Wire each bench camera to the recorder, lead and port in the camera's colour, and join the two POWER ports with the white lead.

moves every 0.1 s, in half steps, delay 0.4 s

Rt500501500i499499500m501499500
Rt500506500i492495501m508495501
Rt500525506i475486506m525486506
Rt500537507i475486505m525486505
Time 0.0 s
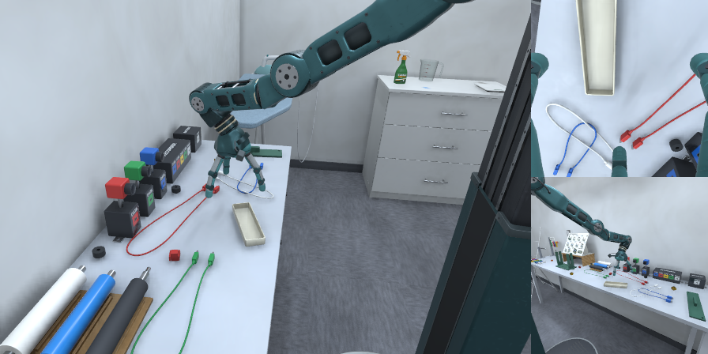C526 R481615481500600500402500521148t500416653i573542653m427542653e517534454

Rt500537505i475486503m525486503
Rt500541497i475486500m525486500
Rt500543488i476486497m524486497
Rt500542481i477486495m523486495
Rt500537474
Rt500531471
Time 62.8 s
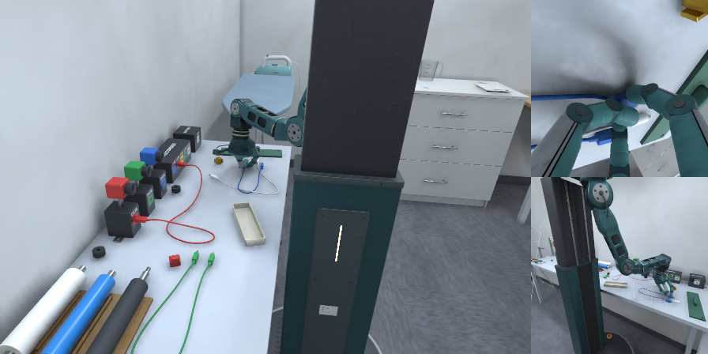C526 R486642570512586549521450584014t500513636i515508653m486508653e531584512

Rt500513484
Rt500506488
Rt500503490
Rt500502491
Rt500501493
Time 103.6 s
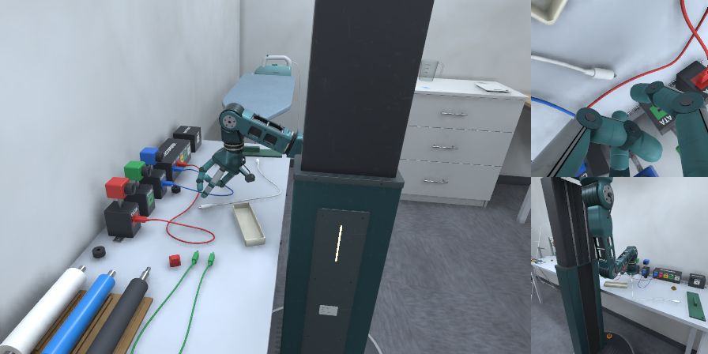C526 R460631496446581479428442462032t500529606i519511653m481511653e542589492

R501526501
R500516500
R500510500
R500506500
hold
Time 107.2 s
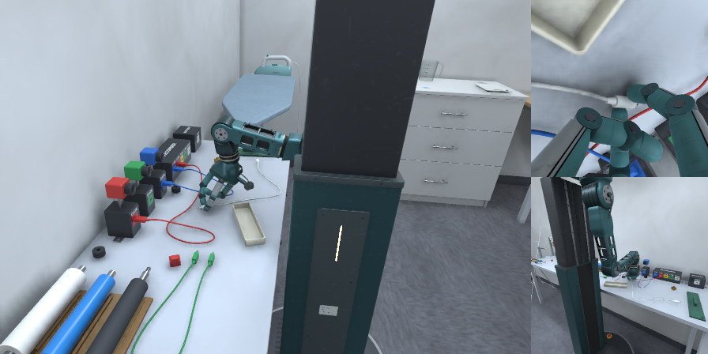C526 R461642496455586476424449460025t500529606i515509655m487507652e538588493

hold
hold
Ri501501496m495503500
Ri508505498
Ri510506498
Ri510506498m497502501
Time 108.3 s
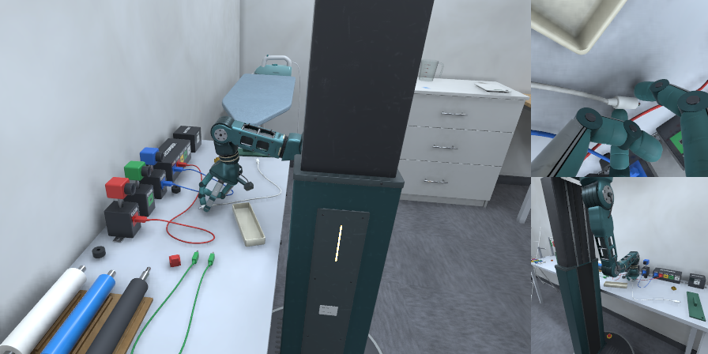C526 R461643496455586477424450460033t500529606i524514651m484509651e538589493

Rm498501502
Rm502499500
Rm505497498
Rm508495496
Rm510494494
Rm511494493
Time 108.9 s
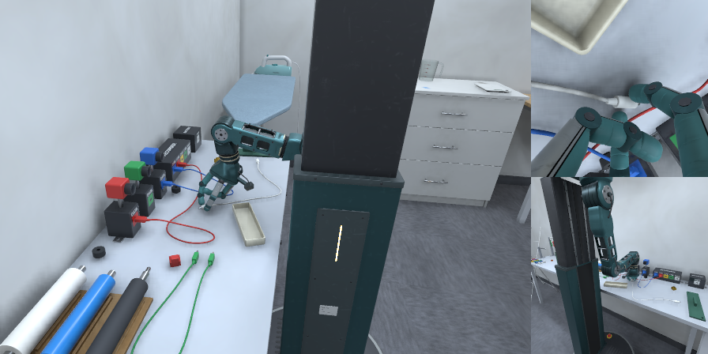C526 R461642497455586477424450459032t500529606i517510652m479512655e538589493

hold
R503502500i500500501m498501501
Rm494504504
Rm493504504
Ri500500501m495503503
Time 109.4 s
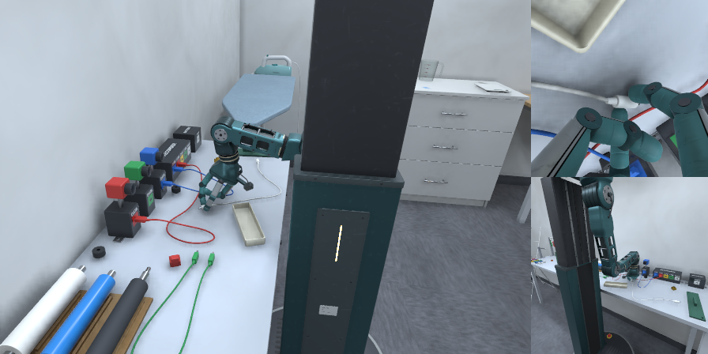C526 R461643497455586477424450460024t500529606i517510652m490506648e538589493

Ri494496500m502499501
Ri490494500m504498501
Ri489494500
Ri487493498
Ri486492494
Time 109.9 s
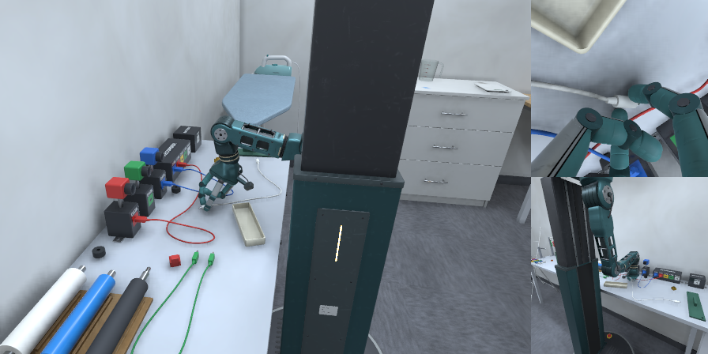C526 R461642497455586477424450460028t500529606i517510653m484509652e538589493

Ri486492491
Ri492495494m503499499
Ri498499496m504498498
Ri502501497m507496496
Ri504502497m509495495
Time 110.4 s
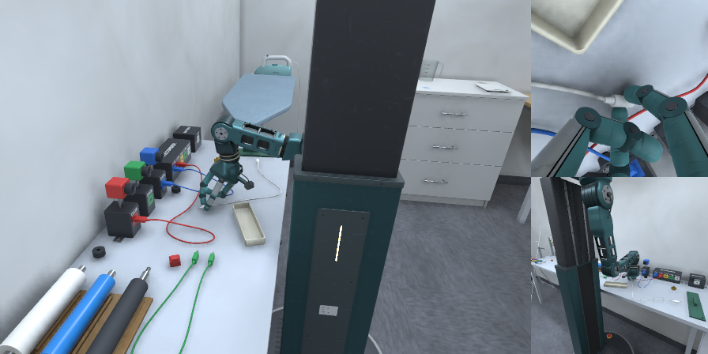C526 R461642496455586476424449460022t500529606i511506655m487508653e538589493

Ri504502498m510494495
Ri503502500
Ri500500503m507496498
Ri493496502m504498500
Ri501501501m491505499
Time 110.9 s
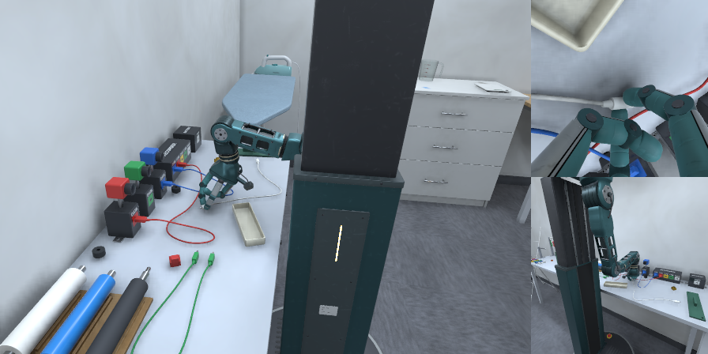C526 R461642497455586477424449460022t500529606i513508650m488507652e538589493

Ri502501498m490506499
Ri509505498m490506499
Ri510506498m492505500
Ri510506497m498501500
Ri499499499m501500501
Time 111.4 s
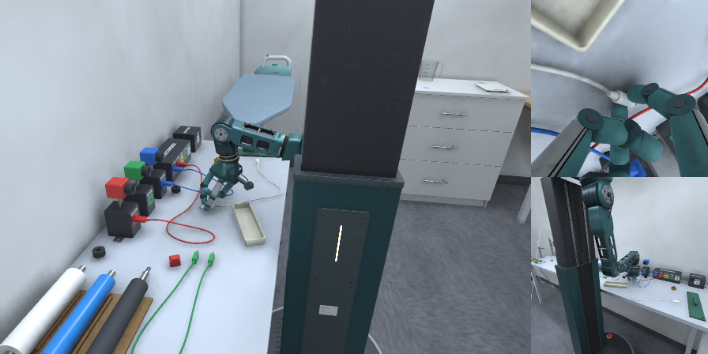C526 R461642497455586477424450460024t500529606i516509653m489506650e538589493

Ri494497501m502499502
Ri492496503m502499502
hold
Rm502499501
Ri498499500m502499502
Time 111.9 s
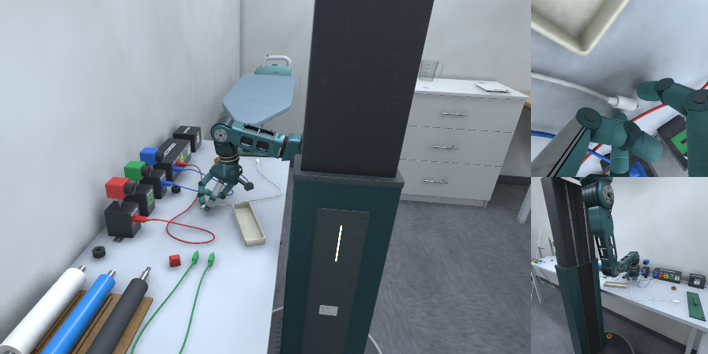C526 R461643497456587477423450460036t500529606i524514650m481511650e538589493

Ri497498500m503498502
hold
Ri499500500m501499500
R500504497m500500498
Ri501501500m499501497
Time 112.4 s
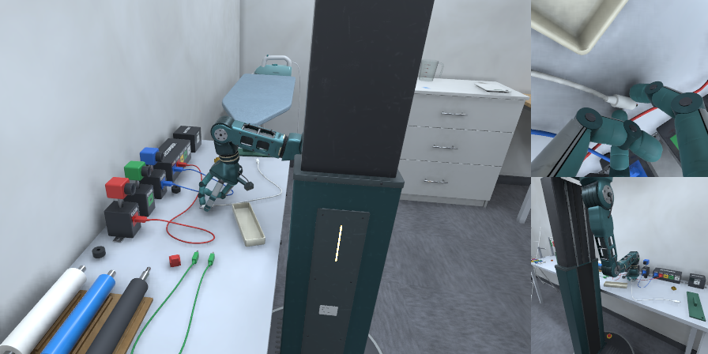C526 R461642497456586477424450460030t500529606i518510652m483510653e538589493

R501502499m497502497
Rm497502497
Ri502501500m499501500
Ri503502501m500500502
Ri495497500m506496502
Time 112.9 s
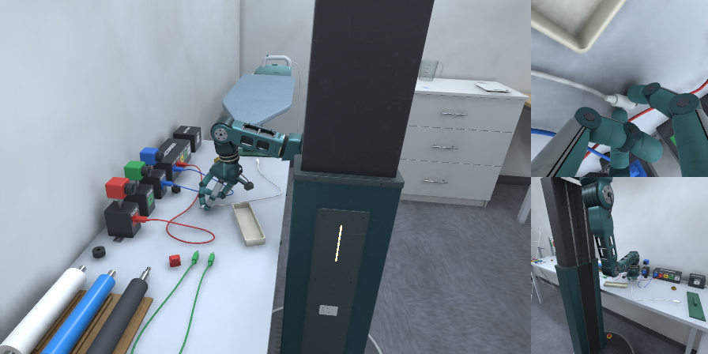C526 R461642496456586477424450460028t500529606i516509652m484509652e538589493

hold
Ri489494500m505497501
Ri488493498
Ri487493497
Ri487493495m502499499
